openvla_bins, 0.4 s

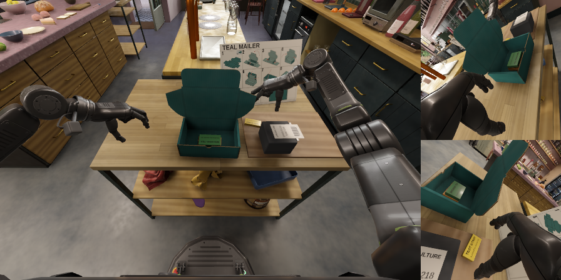R 228 -146 671, -11 62 78, -96 -27 9, 95, tips 15 -8 124, 24 102 126, 7 101 126, -10 40 66, -22 39 60. L -259 -30 538, 13 56 82, -75 59 -29, 73, tips 15 -3 124, 24 -90 126, 7 -90 125, -10 -40 66, -21 -39 60. Base. Head 0 49. Camera 1400, 0 -64 -77

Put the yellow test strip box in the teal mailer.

108 126 130 128 128 128 251 128 128 128 128 128 128 128 128 128 128 128 128 128 128 128 128 128 128 128 128 128 194 128 128 128 128 128 128 128 128 128 128 128 128 128 128 128 128 128 128 128 128
